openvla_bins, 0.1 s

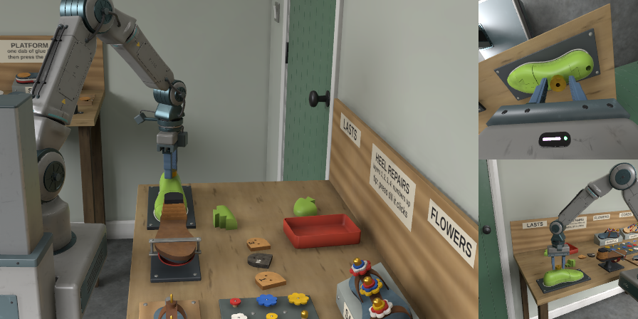R -189 33 1830, -2 95 32, 16 -31 94, 42. Base. Camera 709, 2 -95 -32

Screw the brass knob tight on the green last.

128 128 128 129 89 115 98 128 128 128
